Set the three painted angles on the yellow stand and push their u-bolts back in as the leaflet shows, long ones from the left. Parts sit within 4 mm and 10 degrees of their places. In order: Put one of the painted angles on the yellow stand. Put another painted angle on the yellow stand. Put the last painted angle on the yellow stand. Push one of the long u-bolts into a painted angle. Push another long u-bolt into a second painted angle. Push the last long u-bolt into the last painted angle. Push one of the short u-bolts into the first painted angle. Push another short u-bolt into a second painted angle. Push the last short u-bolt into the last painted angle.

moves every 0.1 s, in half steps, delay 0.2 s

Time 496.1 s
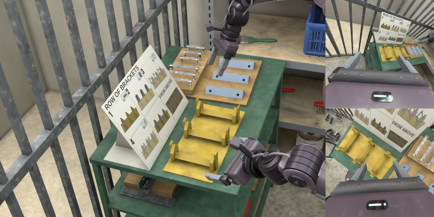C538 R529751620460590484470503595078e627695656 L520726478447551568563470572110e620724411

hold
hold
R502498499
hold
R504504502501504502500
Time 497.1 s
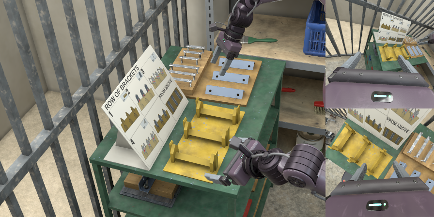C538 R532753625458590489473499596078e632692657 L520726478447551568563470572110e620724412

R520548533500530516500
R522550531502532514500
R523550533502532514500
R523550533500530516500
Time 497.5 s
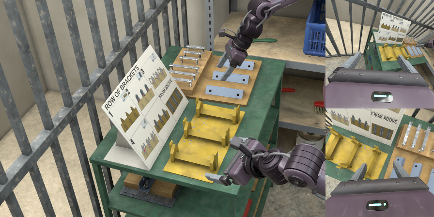C538 R536765632447585501497498600078e641684657 L520726478447551568563470572110e620724412

R526550536500530516500
R529554541502530514500
R538556547502526511500
R543556553501518510500
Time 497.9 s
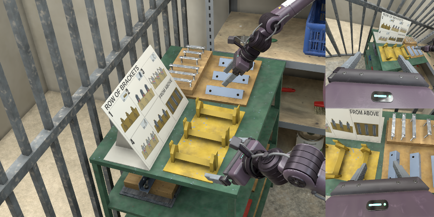C538 R540775639441580513518498598078e644682656 L520726478447551568563470572110e620723411

R538544547500510506500
R529530533
R518516518
R508504506501500502500
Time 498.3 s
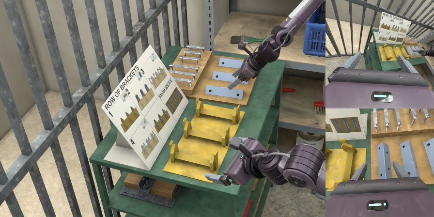C538 R549788651438575524535500594078e644682656 L520726478447551568563470572110e620723411

hold
hold
hold
hold
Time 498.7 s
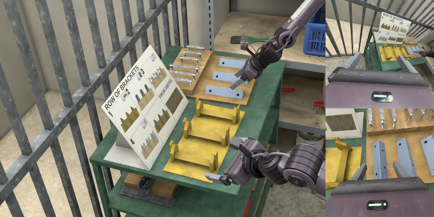C538 R551790654438574524536499593078e645682656 L520726478447551568563470572110e620723411

hold
R500498497
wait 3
R494508502
R485518505
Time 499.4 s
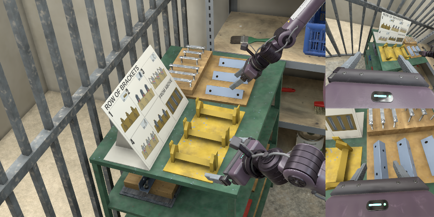C538 R551790653438574524535499594078e644682656 L520726478447551568563470572110e620723411

R474530509
R465540514
R466544513
R472542511
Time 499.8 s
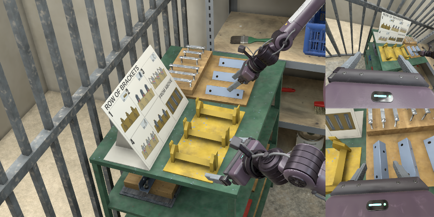C538 R549793654438574524535499594078e643688656 L520726478447551568563470572110e620723411

R484532506
R494522502
R500510500
hold
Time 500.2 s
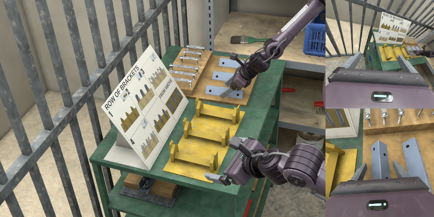C538 R541803657438574524535499594078e639699655 L520726478447551568562470572110e620723411

hold
R502500499500500500460
R502500499500500500460
R502500499500500500460
hold
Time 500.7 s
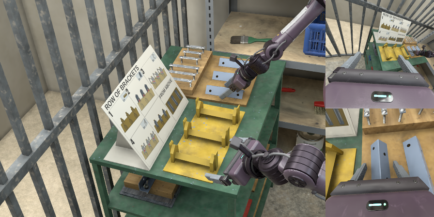C538 R541805657437574524535500594078e639700655 L520726478447551568563470572110e620723411

R503500500500500500460
R503500500500500500460
R501500502500500500490
R501500502500500500490
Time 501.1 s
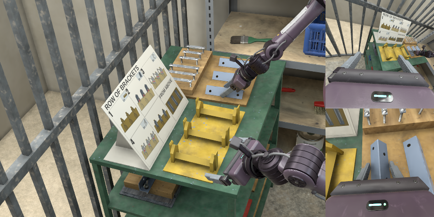C538 R541805657437574524535500594056e639700655 L520726478447551568563470572110e620723411

R501500502500500500490
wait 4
R501482502
R500462500
R499434498
R499416493
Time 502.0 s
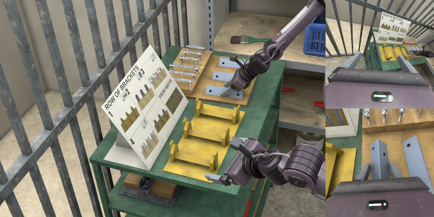C538 R541804657438575524535500594056e639699655 L520726478447551568562470572110e620723411

R493412477
R485422455500502500500
R473446431
R466472414
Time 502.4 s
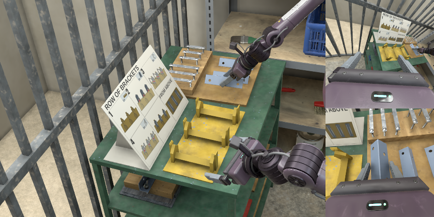C538 R541788655437574524535500594056e642688656 L520726479447551568563470572110e620724412

R464488402
R462494401500502500500
R462496401
R464494399e445572479
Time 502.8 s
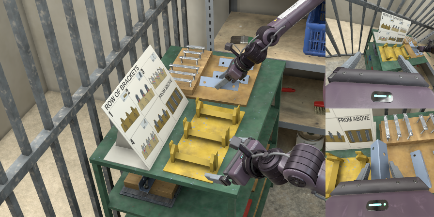C538 R533781638438575524536500593056e639694656 L520726478447551568562470572110e620723411

R464494399500502503500
R464494399
R465496401500502500500
R465496401
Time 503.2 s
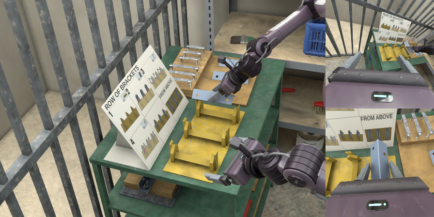C538 R525780616438574525538500593056e627711651 L520726478447551568562470572110e620724411

R464496402
R465496401
R465494401498502501500
R466494402
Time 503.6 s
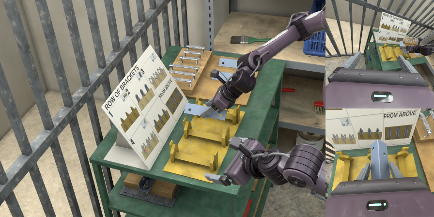C538 R516780594439574526539500592056e613726640 L520726478447551568562470572110e620724411

R466496402500502500500
R466498405
R470512415
R477526433
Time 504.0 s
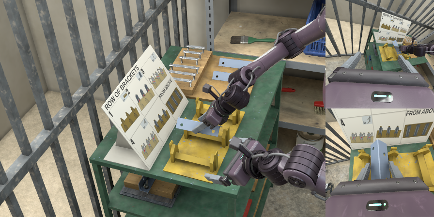C538 R508780573439575527540500592055e599734625 L520726478447551568562470572110e620724412

R487534461498500501500
R498532489
R504520502
hold
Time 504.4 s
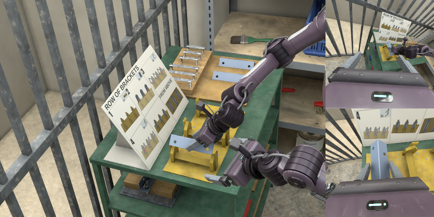C538 R502785557439574528541500591055e588734614 L519726478447551568562469572110e620724412

hold
hold
hold
hold
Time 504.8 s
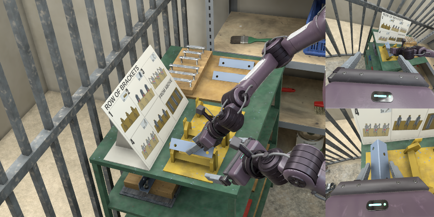C538 R502788557439575527541500591056e587733614 L520726478447551568563470572110e620724412

hold
R504498505
hold
hold
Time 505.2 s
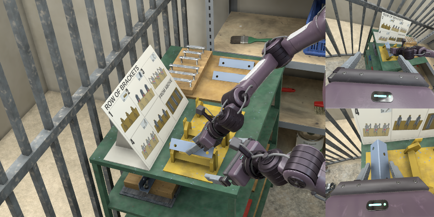C538 R502788557439575527541500591056e587733614 L520726478447551568562469572110e620724412

R503496500
hold
R503502500
R503512500500502500500
R501520502
R501522502
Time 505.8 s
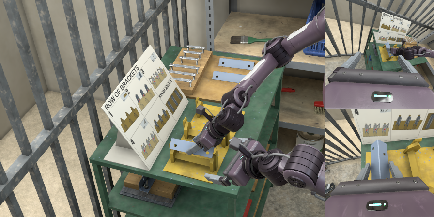C538 R502788558439575527541500591056e587733614 L520726478447551568563469572110e620724412

R503520500
R504518502
R504512502500500500522
R501504502
